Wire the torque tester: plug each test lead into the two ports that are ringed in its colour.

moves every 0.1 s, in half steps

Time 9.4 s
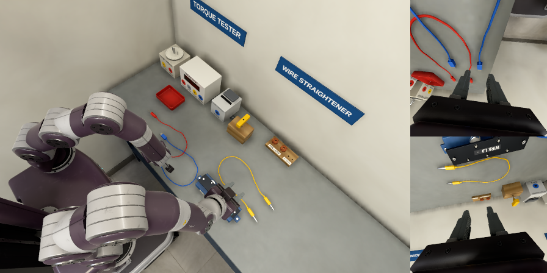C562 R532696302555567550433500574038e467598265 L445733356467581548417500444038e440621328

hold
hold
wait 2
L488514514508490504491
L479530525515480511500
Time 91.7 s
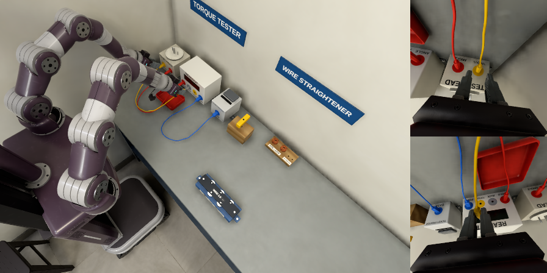C562 R477719428543581540432500573013e438622359 L438729481552571548432500574032e389628423

R509494499 L456430448
R504496499 L455432446
L459438448
L461444452
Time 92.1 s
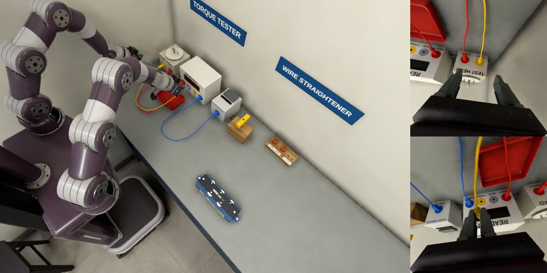C562 R478719428544581540433500574013e438622359 L429715470552571548432500574071e382613414

L470456460500500500500
L479470471
L487482482
L493490490
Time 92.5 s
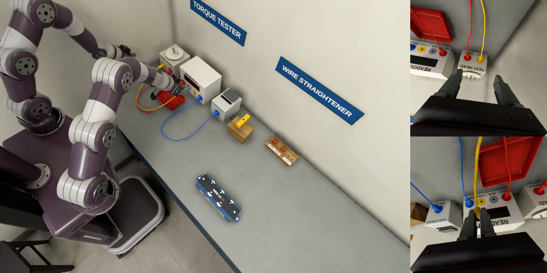C562 R478719428544581540433500574013e439622359 L423709464552571548432500574071e377606408

hold
hold
R499498496
hold
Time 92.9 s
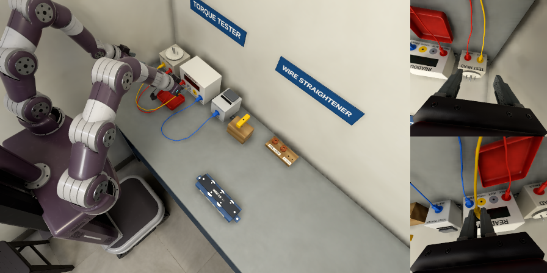C562 R478719428544581540433500574013e438622359 L423708464552571548432500574071e377605408

hold
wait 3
R501526502
R502554506500498500500
R501564509
